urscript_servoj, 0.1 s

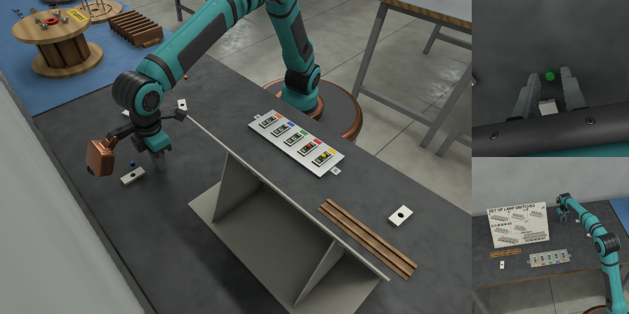R joints -20 29 76 0 75 11, 877 303 22, 0 0 -100, -16 99 0, 28. Base. Camera 987 883 636, -35 -57 -74, -84 54 -1
servoj([-0.3547, 0.4984, 1.3186, 0.0035, 1.3174, 0.1971])
rq_move(190)
set_base([0.000, 0.000, 0.0000])

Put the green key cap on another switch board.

servoj([-0.3547, 0.4994, 1.3248, 0.0036, 1.3100, 0.1970])
